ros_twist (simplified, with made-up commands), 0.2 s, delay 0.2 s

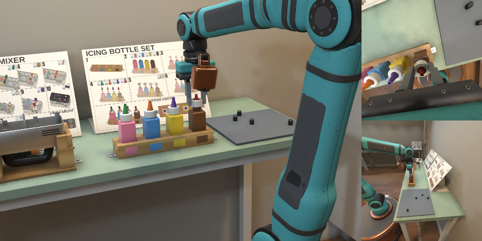R 462 -96 134, 0 0 -100, -46 -89 0, 35. Camera -494 848 506, 70 -64 -31, -68 -73 -4

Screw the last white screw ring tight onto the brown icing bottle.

twist: {linear: {x: -0.002, y: -0.002, z: -0.006}, angular: {x: 0.00, y: 0.00, z: 0.00}}
gripper: {position: 0.025}
